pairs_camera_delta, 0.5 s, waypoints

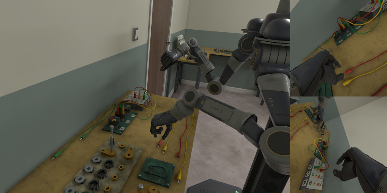R 107 -164 1128, -65 69 32, -43 2 -90, 8, tips 15 30 125, 16 64 126, 6 44 74, -10 41 66, -22 39 59. L 62 167 810, -8 91 41, 94 20 -26, 9, tips 15 -30 124, 15 -64 126, 7 -44 74, -10 -40 66, -21 -39 60. Base. Camera 1333, 6 -91 -40

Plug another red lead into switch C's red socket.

R: position x=+0 y=-1 z=+0 grip=+1 thumb thumb_x=+0 thumb_y=+0 thumb_z=+0 index index_x=+0 index_y=+0 index_z=+0 middle middle_x=+0 middle_y=+0 middle_z=+0 little little_x=+0 little_y=+0 little_z=+0 | L: position x=+0 y=+38 z=+24 rotation rx=-0.6 ry=+0.7 rz=-0.2 grip=+1 thumb thumb_x=+0 thumb_y=+0 thumb_z=+0 index index_x=-1 index_y=-1 index_z=+0 middle middle_x=+0 middle_y=+0 middle_z=+0 ring ring_x=+0 ring_y=+0 ring_z=+0 little little_x=+0 little_y=+0 little_z=+0 | base forward=+0 left=+0 turn_left=+0.0
